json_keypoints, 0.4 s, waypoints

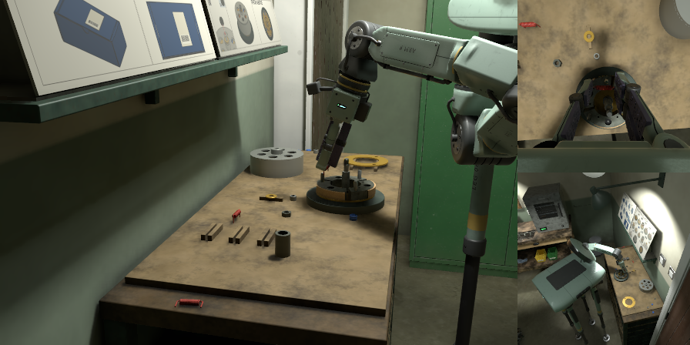R 536 -87 964, 25 -18 -95, -61 -79 -1, 36. Camera 995 932 1244, -28 -92 -27, -95 30 -1
{"arm": {"points": [505.7, -64.6, 1077.8, 552.8, -64.5, 964.0, 518.4, -108.9, 963.6]}}

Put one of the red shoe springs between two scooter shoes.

{"arm": {"points": [499.0, -69.7, 1062.8, 542.8, -73.3, 948.6, 513.1, -111.5, 948.6]}}
